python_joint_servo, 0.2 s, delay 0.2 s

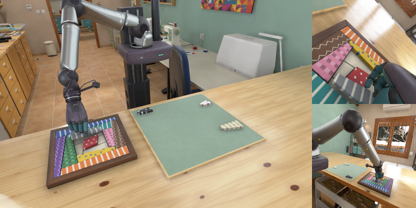R joints 84 70 41 86 -12 15 -65, 451 -404 39, 0 -6 -100, 100 6 0, 17, tips 17 24 107, 17 68 108, 6 45 62, -10 43 56, -22 42 51. Torso joints 872. Base. Camera 1135 -361 536, -79 33 -51, 40 92 -3
arm.servo_j([1.460, 1.221, 0.716, 1.507, -0.213, 0.270, -1.132])
arm.gripper.move(0.017)
arm.move_thumb(0.017, 0.024, 0.107)
arm.move_index(0.017, 0.068, 0.108)
arm.move_middle(0.006, 0.045, 0.062)
arm.move_ring(-0.010, 0.043, 0.056)
arm.move_little(-0.022, 0.042, 0.051)
torso.move(0.872)
base.move(0.000, 0.000, 0.000)

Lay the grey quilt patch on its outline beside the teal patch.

arm.servo_j([1.448, 1.238, 0.697, 1.522, -0.227, 0.215, -1.140])
arm.gripper.move(0.002)
arm.move_thumb(0.017, 0.028, 0.105)
arm.move_index(0.018, 0.062, 0.106)
arm.move_little(-0.021, 0.042, 0.051)
